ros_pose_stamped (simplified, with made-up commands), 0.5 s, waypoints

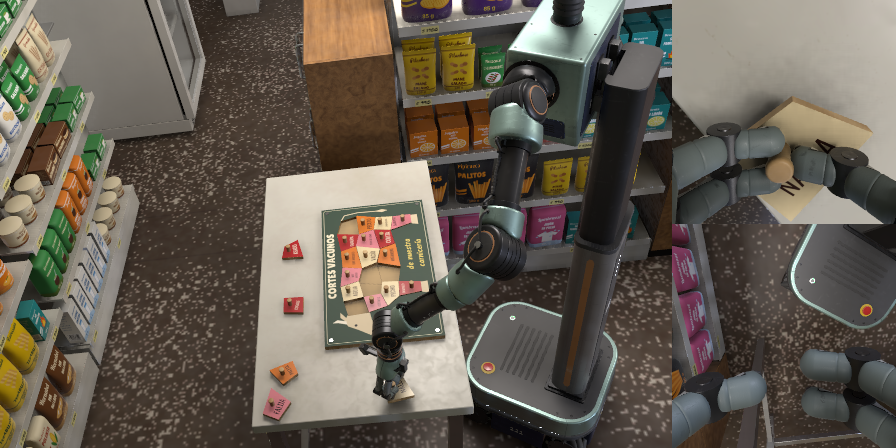R 217 -236 898, -4 4 -100, -51 86 6, 18, tips 0 -18 129, 12 17 131, -12 17 130. L 201 644 855, 0 1 -100, -7 -100 -1, 2, tips 0 11 130, 12 -8 131, -12 -8 131. Base. Camera -312 1436 2375, 43 -57 -70, -86 -50 -12
right_pose: {position: {x: 0.2173, y: -0.2362, z: 0.8981}, orientation: {x: 0.263, y: -0.964, z: -0.026, w: 0.013}}
right_gripper: {position: 0.0178}
right_thumb: {thumb_x: 0.0000, thumb_y: -0.0181, thumb_z: 0.1290}
right_index: {index_x: 0.0115, index_y: 0.0167, index_z: 0.1306}
right_middle: {middle_x: -0.0115, middle_y: 0.0168, middle_z: 0.1305}
left_pose: {position: {x: 0.2014, y: 0.6436, z: 0.8547}, orientation: {x: -0.999, y: 0.033, z: -0.001, w: 0.004}}
left_gripper: {position: 0.0022}
left_thumb: {thumb_x: 0.0000, thumb_y: 0.0113, thumb_z: 0.1296}
left_index: {index_x: 0.0115, index_y: -0.0080, index_z: 0.1306}
left_middle: {middle_x: -0.0115, middle_y: -0.0080, middle_z: 0.1306}
base: {forward: 0.0000, left: 0.0000, turn_left: 0.000}

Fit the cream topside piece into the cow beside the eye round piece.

right_gripper: {position: 0.0181}
right_thumb: {thumb_x: 0.0000, thumb_y: -0.0183, thumb_z: 0.1291}
right_index: {index_x: 0.0115, index_y: 0.0166, index_z: 0.1300}
right_middle: {middle_x: -0.0115, middle_y: 0.0173, middle_z: 0.1304}
left_pose: {position: {x: 0.2012, y: 0.6421, z: 0.8855}, orientation: {x: -0.999, y: 0.033, z: -0.001, w: 0.002}}
left_gripper: {position: 0.0003}
left_thumb: {thumb_x: 0.0000, thumb_y: 0.0100, thumb_z: 0.1289}
left_index: {index_x: 0.0115, index_y: -0.0063, index_z: 0.1300}
left_middle: {middle_x: -0.0115, middle_y: -0.0077, middle_z: 0.1301}
base: {forward: 0.0002, left: 0.0000, turn_left: 0.000}
